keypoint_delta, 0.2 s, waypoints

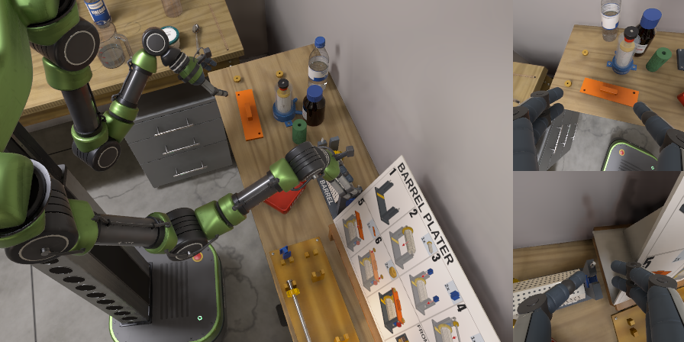R 175 1181 598, 61 77 -16, 9 -28 -96, 33, tips 0 -25 145, 12 25 147, -12 25 147. L -205 1140 957, 51 79 34, 40 13 -91, 92, tips 0 56 145, 12 -54 146, -12 -54 146. Base. Camera 1356, -6 87 48, 100 7 0

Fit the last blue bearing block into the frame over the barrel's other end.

R500495500500501504501498495t500500500i500499500m500499500 L500500500502501496498499504t500501500i500500500m500500500 B500500500
